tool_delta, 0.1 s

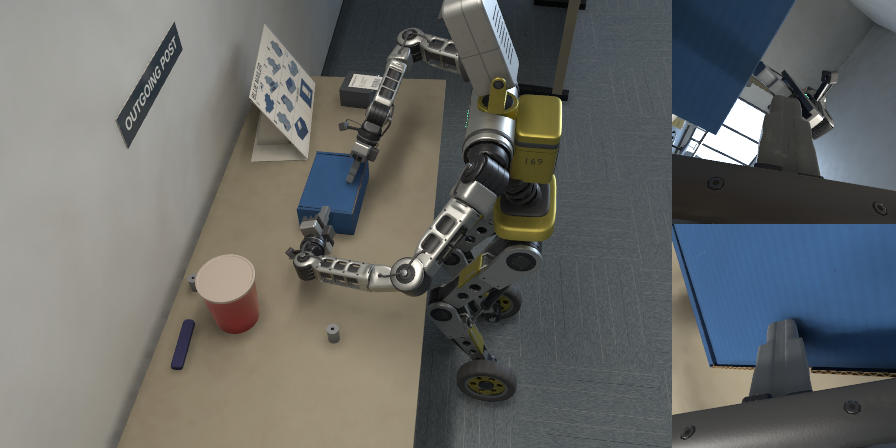R -73 1393 1463, -44 80 -41, 18 53 83, 0. L -145 1374 1315, 22 4 97, -32 -94 11, 0. Base. Camera 1501, -6 73 68, 100 8 0

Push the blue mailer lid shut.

R502498491499500501500 L498528527531509511500 B500500500
